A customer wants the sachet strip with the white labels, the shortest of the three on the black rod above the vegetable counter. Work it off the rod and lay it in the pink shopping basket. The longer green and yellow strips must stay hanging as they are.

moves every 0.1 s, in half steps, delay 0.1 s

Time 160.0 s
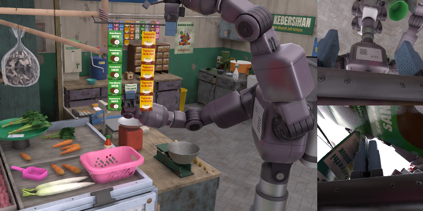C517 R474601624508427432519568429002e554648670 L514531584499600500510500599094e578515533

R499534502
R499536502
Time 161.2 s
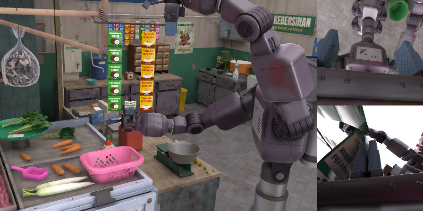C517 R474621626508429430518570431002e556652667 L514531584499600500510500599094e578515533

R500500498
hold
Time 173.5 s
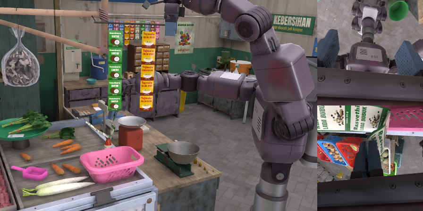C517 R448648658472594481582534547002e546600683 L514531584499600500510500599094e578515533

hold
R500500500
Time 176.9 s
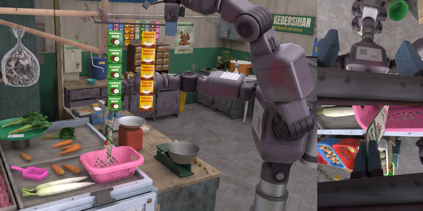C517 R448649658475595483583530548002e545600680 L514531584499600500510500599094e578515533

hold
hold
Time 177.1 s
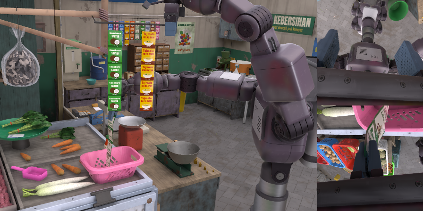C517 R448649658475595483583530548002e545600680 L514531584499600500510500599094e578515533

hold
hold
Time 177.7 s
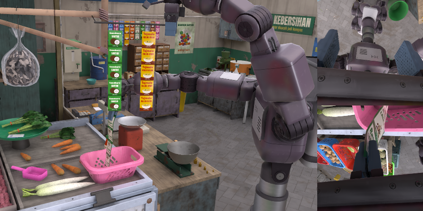C517 R448649658475595483583530548002e545600680 L514531584499600500510500599094e578515533

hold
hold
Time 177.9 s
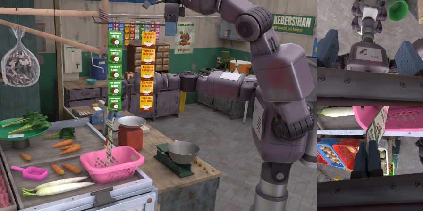C517 R448649658475595483583530547002e545600680 L514531584499600500510500599094e578515533

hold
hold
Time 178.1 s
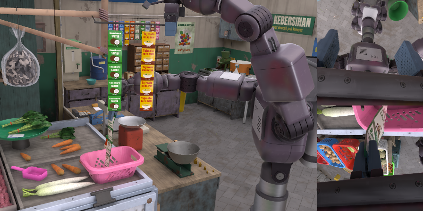C517 R448649658475595483583530547002e545600680 L514531584499600500510500599094e578515533

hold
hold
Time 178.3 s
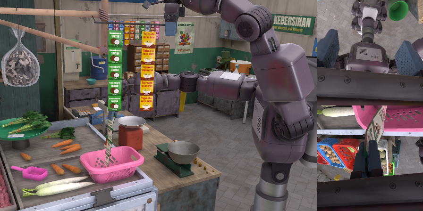C517 R448649658475595483583530547002e545600680 L514531584499600500510500599094e578515533

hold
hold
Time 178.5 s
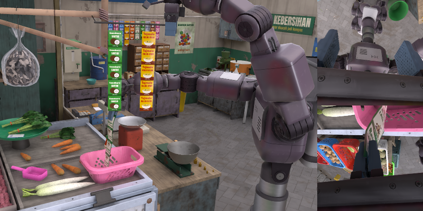C517 R448649658475595483583530547002e545600680 L514531584499600500510500599094e578515533

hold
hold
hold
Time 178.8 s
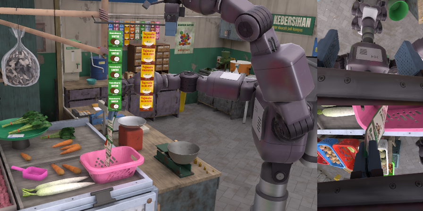C517 R448649658475595483583530547002e545600680 L514531584499600500510500599094e578515533

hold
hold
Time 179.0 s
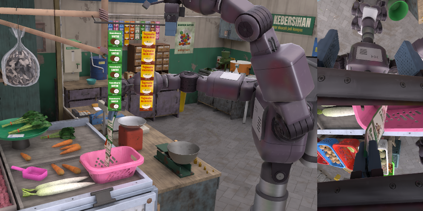C517 R448649658475595483583530547002e545600680 L514531584499600500510500599094e578515533

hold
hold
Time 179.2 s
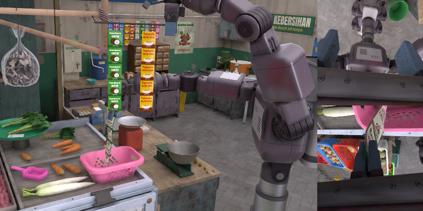C517 R448649658475595483583530547002e545600680 L514531584499600500510500599094e578515533

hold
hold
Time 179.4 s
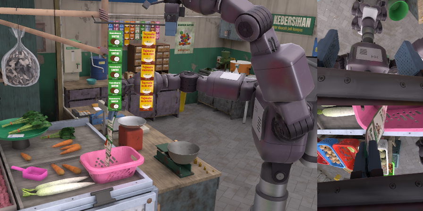C517 R448649658475595483583531547002e545600680 L514531584499600500510500599094e578515533

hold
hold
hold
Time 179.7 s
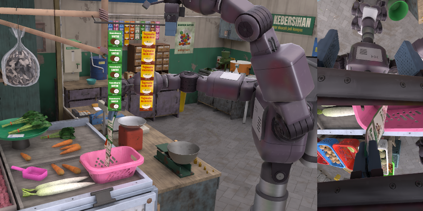C517 R448649658475595483583530547002e545600680 L514531584499600500510500599094e578515533

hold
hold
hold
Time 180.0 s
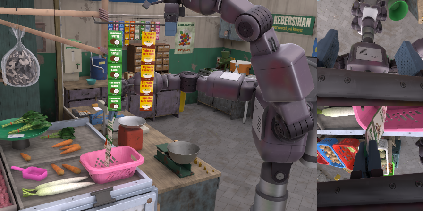C517 R448649658475595483583530547002e545600680 L514531584499600500510500599094e578515533

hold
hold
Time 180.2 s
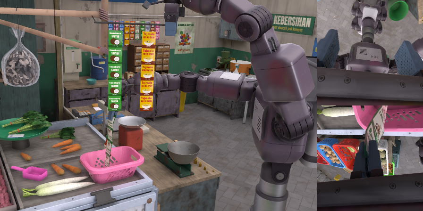C517 R448649658475595483583530547002e545600680 L514531584499600500510500599094e578515533

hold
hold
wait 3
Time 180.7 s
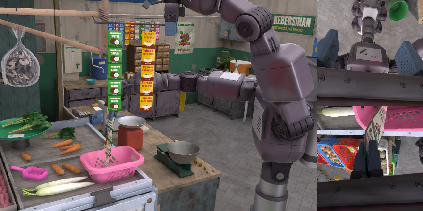C517 R448649658475595483583530547002e545600680 L514531584499600500510500599094e578515533

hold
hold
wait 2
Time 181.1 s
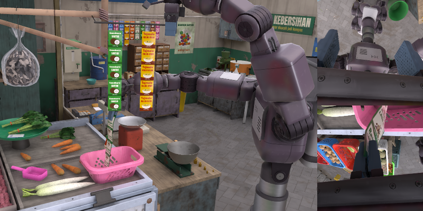C517 R448649658475595483583530547002e545600680 L514531584499600500510500599094e578515533

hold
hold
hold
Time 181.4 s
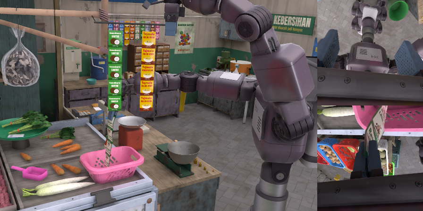C517 R448649658475595483583530547002e545600680 L514531584499600500510500599094e578515533

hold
R499508502
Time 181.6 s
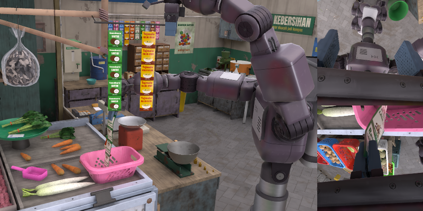C517 R448649658475595483583530547002e545600680 L514531584499600500510500599094e578515533

R499518502
R497534505499498502500
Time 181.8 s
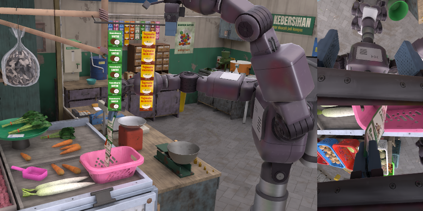C517 R448650658475595483583530547002e545600680 L514531584499600500510500599094e578515533

R496548509
R499560513499500502500
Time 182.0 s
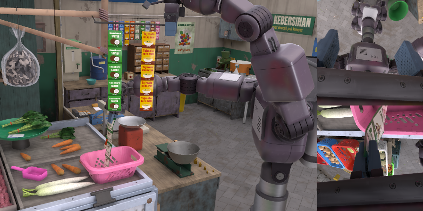C517 R448654659474595483582531548002e545602680 L514531584499600500510500599094e578515533

R503566514499500502500
R508568515
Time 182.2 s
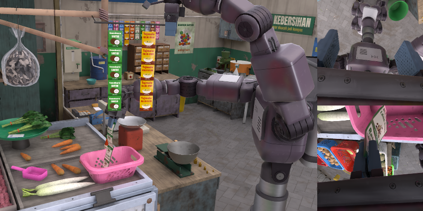C517 R448663660474595482582532548002e545608680 L514531584499600500510500599094e578515533

R512570516499498502500
R514572515497498505500
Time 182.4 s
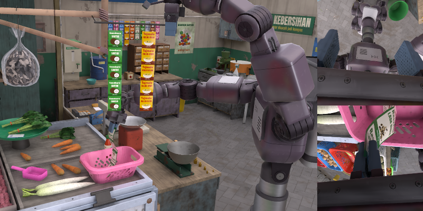C517 R449669662474595482582532548002e546610680 L514531584499600500510500599094e578515533

R514570515
R515568513
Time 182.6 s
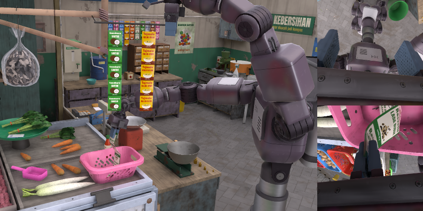C517 R451679664472594481581533548002e547616683 L514531584499600500510500599094e578515533

R515566513499500502500
R515564513
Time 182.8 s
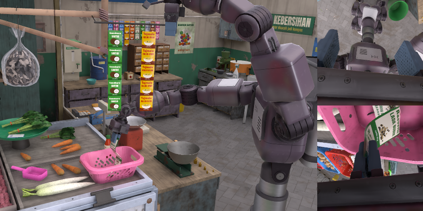C517 R452684665472594481581534548002e548618684 L514531584499600500510500599094e578515533

R515560511497500503500
R514556507
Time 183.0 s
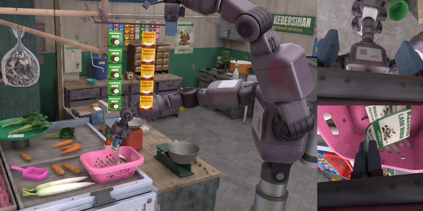C517 R454693666472594480581535548002e550624685 L514531584499600500510500599094e578515533

R512554507499498502500
R510550506
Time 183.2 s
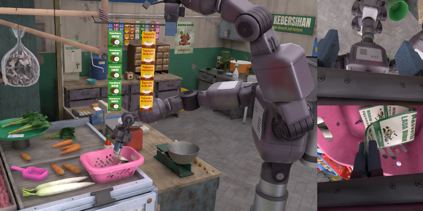C517 R456699667471594479580535548002e551628685 L514531584499600500510500599094e578515533

R510550506499500502500
R507544504
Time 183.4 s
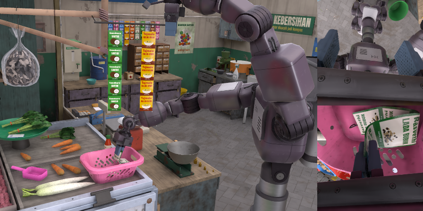C517 R457703668471593479580536548002e551629684 L514531584499600500510500599094e578515533

R505540503499500502500
R502534501
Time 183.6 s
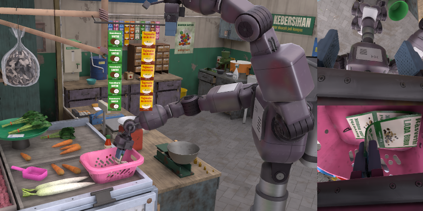C517 R458709668471593479580536548002e552634682 L514531584499600500510500599094e578515533

R503532503
R502522501
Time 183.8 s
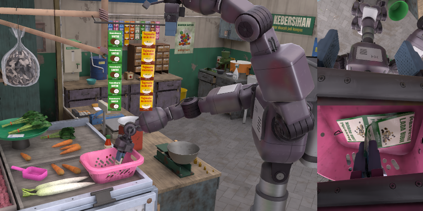C517 R458712668470593478580536548002e552635681 L514531584499600500510500599094e578515533

R502512501
R500506500
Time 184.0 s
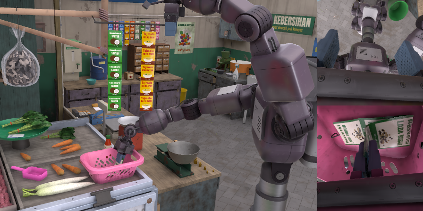C517 R458714669470593479580537548002e552637679 L514531584499600500510500599094e578515533

hold
hold
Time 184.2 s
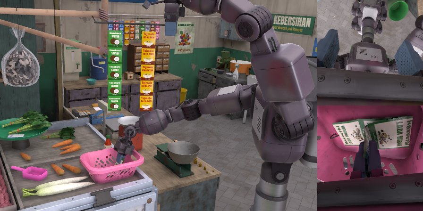C517 R458714669470593478580537548002e552637679 L514531584499600500510500599094e578515533

hold
hold
hold
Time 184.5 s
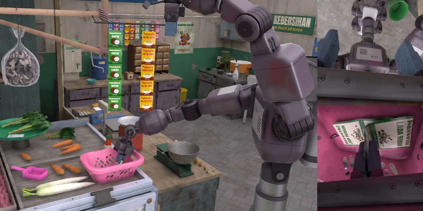C517 R458714669470593478580537548002e552637678 L514531584499600500510500599094e578515533

hold
R500500500500500502526
hold
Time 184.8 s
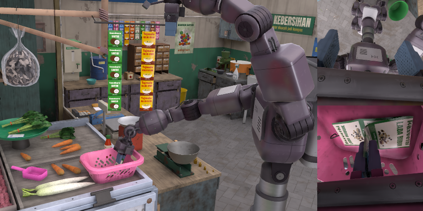C517 R458714669470593479580537548002e552637678 L514531584499600500510500599094e578515533

hold
R500498500
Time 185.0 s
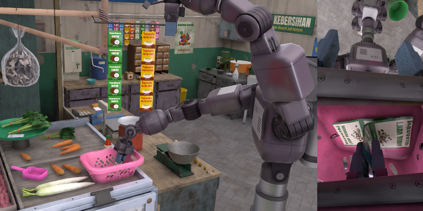C517 R458714669470593479579537548017e552637679 L514531584499600500510500599094e578515533

hold
R500500500
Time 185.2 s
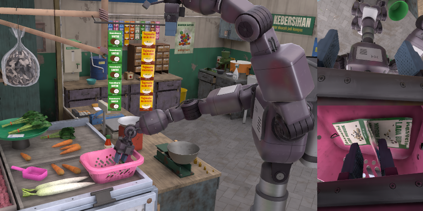C517 R458714669469593479579537548028e552637680 L514531584499600500510500599094e578515533

R500500500498500500514
hold
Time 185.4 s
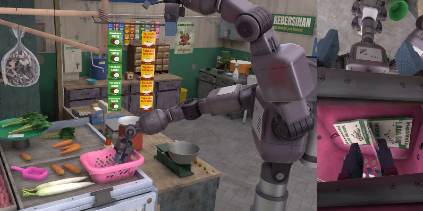C517 R458714669469593479579537548035e552637680 L514531584499600500510500599094e578515533

R500498500500500500500
R500496500
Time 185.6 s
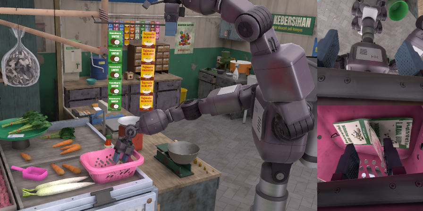C517 R458714669469593478579538548042e552637680 L514531584499600500510500599094e578515533

R500494500500500500504
R502486501
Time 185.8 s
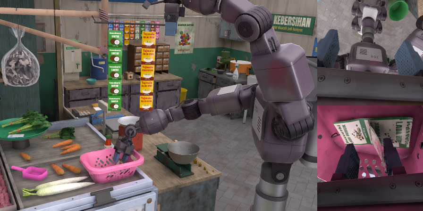C517 R458713669469593478579538548046e552637680 L514531584499600500510500599094e578515533

R505476503500500500505
R505460505
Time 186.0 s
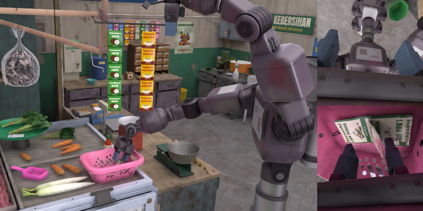C517 R458712669469593478579538548051e552636682 L514531584499600500510500599094e578515533

R507448504500498500509
R508434506
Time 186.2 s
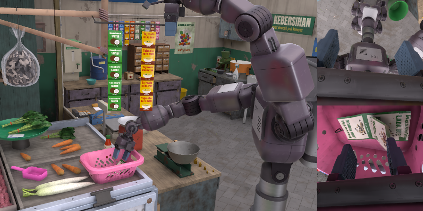C517 R459707669469593478579538548058e553633686 L514531584499600500510500599094e578515533

R510428508500500498514
R512422507
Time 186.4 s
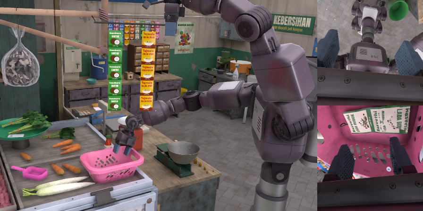C517 R460699670469593478579538548067e554628692 L514531584499600500510500599094e578515533

R512418507500500500515
R512420507
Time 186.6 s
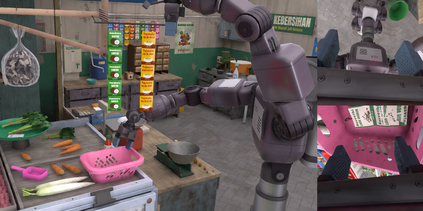C517 R462688671469593479579537548088e556620699 L514531584499600500510500599094e578515533

R510424508500500500506
R508440506
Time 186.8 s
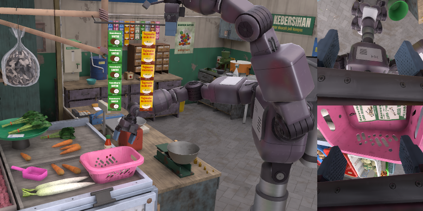C517 R463682672469593479579537548094e557617701 L514531584499600500510500599094e578515533

R505460503
R502482500
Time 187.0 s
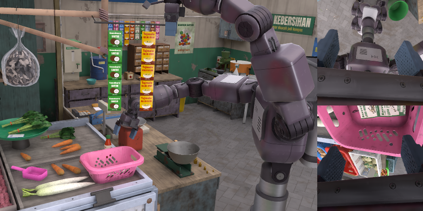C517 R463675672469593479579537548094e559612705 L514531584499600500510500599094e578515533

R500494500
hold
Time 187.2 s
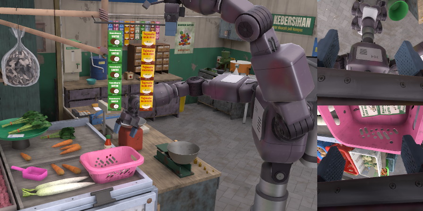C517 R463674672469593479579537548094e559611705 L514531584499600500510500599094e578515533

hold
hold
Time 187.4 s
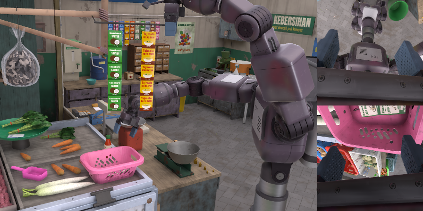C517 R463674672469593479579537548094e559611705 L514531584499600500510500599094e578515533

hold
hold
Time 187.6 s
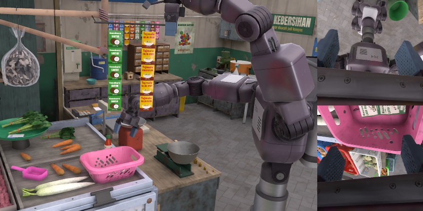C517 R463674672469593479579537548094e559611705 L514531584499600500510500599094e578515533

hold
hold
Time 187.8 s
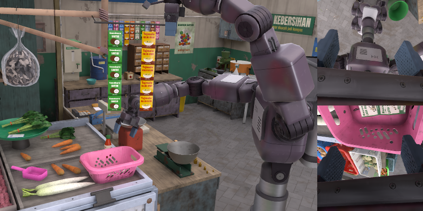C517 R463674672469593479579537548094e559611705 L514531584499600500510500599094e578515533

done
